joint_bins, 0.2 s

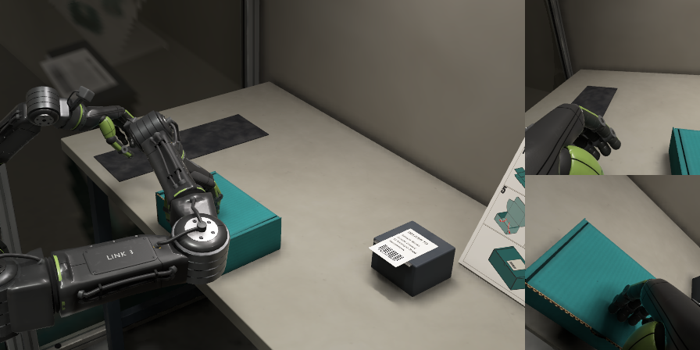R joints 87 16 -76 94 60 -96 72, 510 -2 99, -14 -1 -99, 99 0 -14, 62, tips 14 8 124, 21 86 125, 4 84 125, -13 86 121, -27 88 109. L joints 41 45 -21 127 35 -89 79, 519 219 151, 41 -43 -81, -86 -49 -17, 31, tips 15 -24 124, 21 -70 126, 4 -70 126, -12 -71 122, -28 -72 110. Torso joints 293. Base. Camera -189 -1136 960, 53 68 -50, 79 -62 1

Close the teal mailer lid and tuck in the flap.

138 125 136 123 137 119 123 164 128 128 128 128 128 128 128 129 128 128 128 128 128 128 128 128 128 128 128 128 128 128 83 128 128 128 128 128 128 128 128 128 128 128 128 128 128 128 128 128 128 128
